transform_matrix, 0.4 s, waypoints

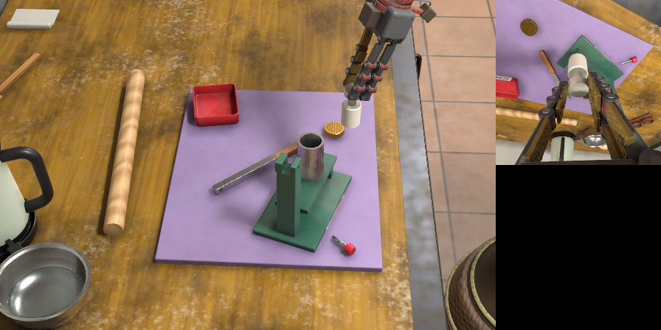R 576 281 254, 30 17 -94, -48 88 0, 31. Camera 576 1534 1224, 12 -72 -69, -99 -14 -3
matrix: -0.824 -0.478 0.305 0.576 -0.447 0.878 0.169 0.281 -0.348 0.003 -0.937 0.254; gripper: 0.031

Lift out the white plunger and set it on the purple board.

matrix: -0.813 -0.501 0.298 0.551 -0.471 0.866 0.171 0.256 -0.343 -0.001 -0.939 0.160; gripper: 0.021
